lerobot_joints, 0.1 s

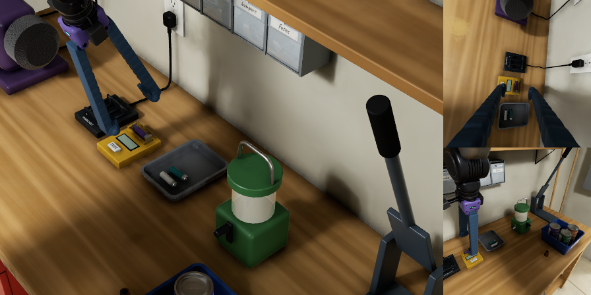R joints 81 29 110 3 21 -83, 164 -762 126, 7 -34 -94, -2 -94 34, 90. Torso joints 210. Camera -934 -76 1132, 57 -49 -66, -65 -76 1
{"j1.pos": 80.5, "j2.pos": 28.8, "j3.pos": 109.8, "j4.pos": 2.7, "j5.pos": 21.2, "j6.pos": -82.7, "grip.pos": 47, "t1.pos": 209.7}

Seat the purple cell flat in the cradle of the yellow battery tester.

{"done": true}
